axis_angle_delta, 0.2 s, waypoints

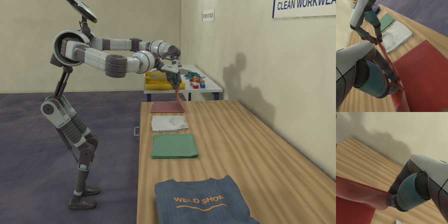R 756 -165 996, 22 -2 -97, 97 -9 22, 0, tips 21 46 154, 26 64 155, 7 60 154. L 767 49 987, 9 -4 -100, 9 100 -3, 0, tips 20 -49 154, 30 -69 155, 6 -66 155. Base. Camera 544 -2194 1417, 7 95 -29, 100 -8 0

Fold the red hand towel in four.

right position: -2.0 0.1 -1.4; rotation: -0.08 -1.00 0.03 2.5; gripper: 0.0; thumb: 0.4 3.0 -1.2; index: 0.3 -2.1 -0.8; middle: 0.0 -0.8 -0.4
left position: -1.8 0.2 -1.4; rotation: 0.04 -0.59 -0.81 0.6; thumb: 0.4 -2.9 -1.2; index: -0.1 1.7 -0.7; middle: 0.1 1.1 -0.6
base: 0.0 0.0 0.0
